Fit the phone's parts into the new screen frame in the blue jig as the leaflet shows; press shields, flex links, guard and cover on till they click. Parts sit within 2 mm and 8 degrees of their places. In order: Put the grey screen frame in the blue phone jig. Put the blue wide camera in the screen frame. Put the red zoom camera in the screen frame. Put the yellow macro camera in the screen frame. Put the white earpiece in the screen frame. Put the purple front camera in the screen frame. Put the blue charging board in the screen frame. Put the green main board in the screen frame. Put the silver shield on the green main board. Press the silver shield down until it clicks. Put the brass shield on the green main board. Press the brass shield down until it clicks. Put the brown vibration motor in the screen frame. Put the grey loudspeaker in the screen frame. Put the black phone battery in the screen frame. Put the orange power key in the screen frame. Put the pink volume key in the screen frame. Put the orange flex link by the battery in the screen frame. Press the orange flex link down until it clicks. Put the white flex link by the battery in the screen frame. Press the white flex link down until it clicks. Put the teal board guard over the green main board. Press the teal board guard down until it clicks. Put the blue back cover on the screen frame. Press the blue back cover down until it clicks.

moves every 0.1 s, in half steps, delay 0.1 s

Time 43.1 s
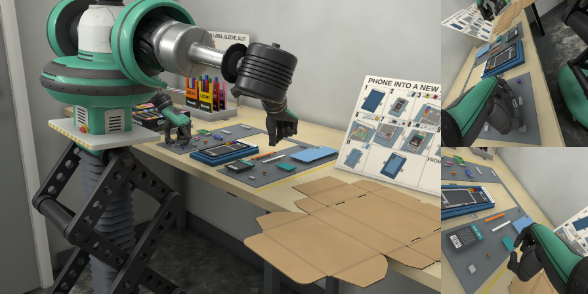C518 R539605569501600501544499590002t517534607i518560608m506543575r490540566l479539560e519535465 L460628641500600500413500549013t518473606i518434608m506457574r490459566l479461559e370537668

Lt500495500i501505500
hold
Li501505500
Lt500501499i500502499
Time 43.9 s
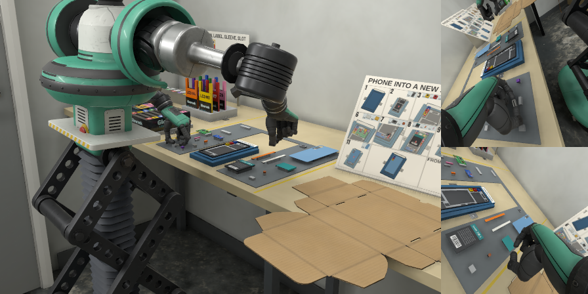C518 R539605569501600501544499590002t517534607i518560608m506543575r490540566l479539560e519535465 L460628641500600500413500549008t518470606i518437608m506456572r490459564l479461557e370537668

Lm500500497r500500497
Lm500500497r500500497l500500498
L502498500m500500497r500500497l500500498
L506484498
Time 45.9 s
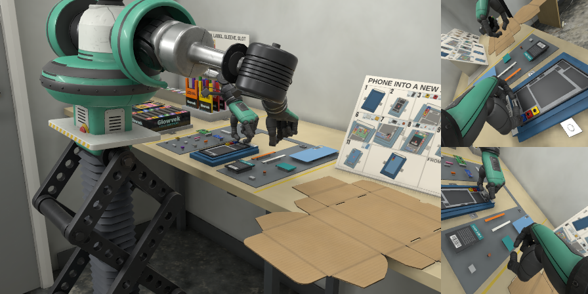C518 R539605569501600501544499590002t517534607i518560608m506543575r490540566l479539560e519535465 L515621628500600500436500577009t518470607i518437608m506455564r490458557l478459552e425545665

hold
hold
hold
L500506500502498500500
L500512500t500497499i501504499
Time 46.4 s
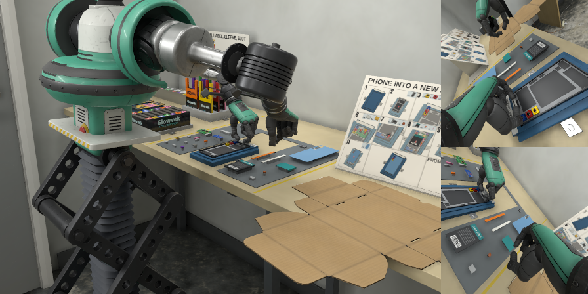C518 R539605569501600501544499590002t517534607i518560608m506543575r490540566l479539560e519535465 L515622628500600501435500576009t518470607i518437608m506455564r490458557l478459552e425545665

L500512500500498500500t500499500i500501500
Lt500501500i500499500
Lt500502500i500498500
Lt500503500i500497500
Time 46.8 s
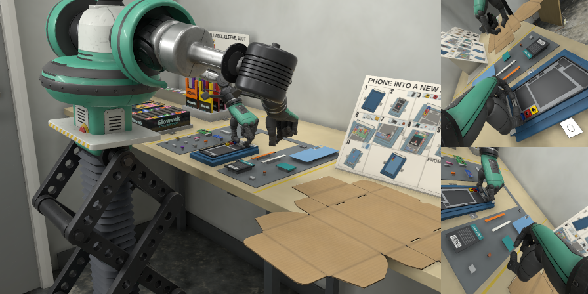C518 R539605569501600501544499590002t517534607i518560608m506543575r490540566l479539560e519535465 L515623628500600501434500576009t518470607i518437608m506455564r490458557l478459552e425546665

Lt500502500i500497500m500501504r500500502l500502502
Lm500501507l500502503
Lm500501507r500501506l500501502
L498498500m500500506l501501505
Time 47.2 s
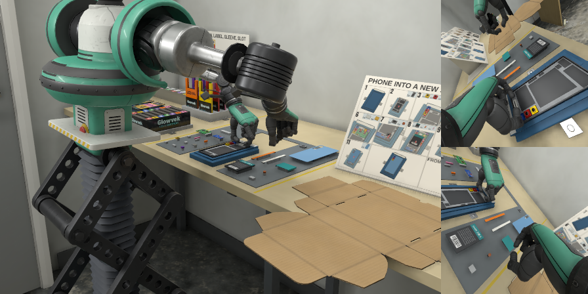C518 R539605569501600501544499590002t517534607i518560608m506543575r490540566l479539560e519535465 L515623628500600501434500576013t518473607i518434608m506457569r490458559l478460554e425546665

L492484499r500500503
L480468501t500497500i500503500m500500503r500501503l501500504
L448462501500498500500t500495500i500506500m500500501e452468527
L416468501l500500501e428466534
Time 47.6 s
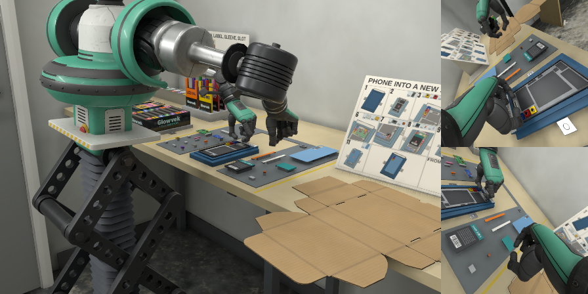C518 R539605569501600501544499590002t517534607i518560608m506543575r490540566l479539560e519535465 L513619628501600501434500575011t518471607i518435608m506457574r490460565l479461559e423544666

L396482501t500497500r500500501e412474531
L392492501e404482524
L392498501t500498500e403484516
L390504499500498502500t500501499i501503499
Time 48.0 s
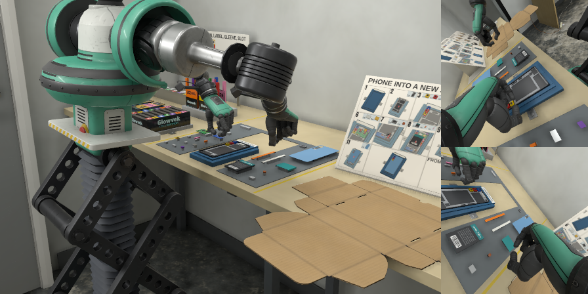C518 R539605569501600501544499590002t517534607i518560608m506543575r490540566l479539560e519535465 L492616628501600501434500575005t518467607i518439608m506457574r490460566l478461559e406539672

L392510499t500499498i501505498m500500497r500500498l501499498
L396518499t500501499i500501499m500499500r501500500l501500500
L418520501t500499500m500500501r500500501
L444518500t500499501r500500501
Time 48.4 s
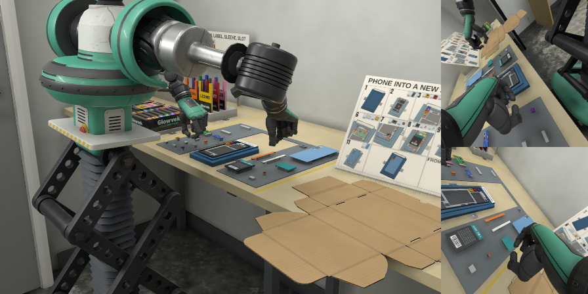C518 R539605569501600501544499590002t517534607i518560608m506543575r490540566l479539560e519535465 L471618628501600501433500574003t518467605i518442607m506456573r490460565l479461559e386537672

L472512500498500500500i500499501
hold
hold
hold
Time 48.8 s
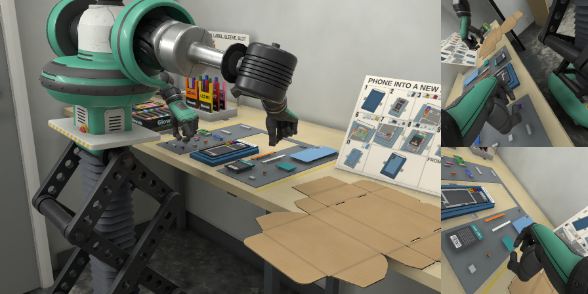C518 R539605569501600501544499590002t517534607i518560608m506543575r490540566l479539560e519535465 L466620628501600500433501574003t518466606i518440608m506457574r490460566l479461559e379537671

L500514500
L500528500502500502500
L500532500
L502522502500502500500
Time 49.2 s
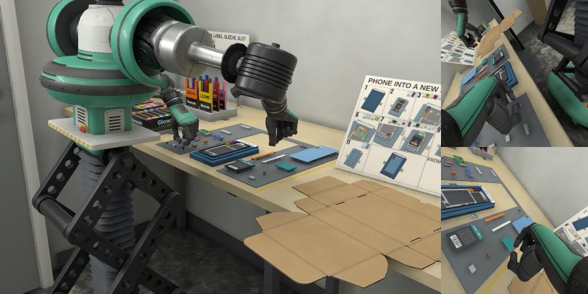C518 R539605569501600501544499590002t517534607i518560608m506543575r490540566l479539560e519535465 L466624628500600501433499574003t518466606i518440608m506457574r490460566l479461559e380538671

hold
L500502500500500500500
hold
Lt500496500i501505500
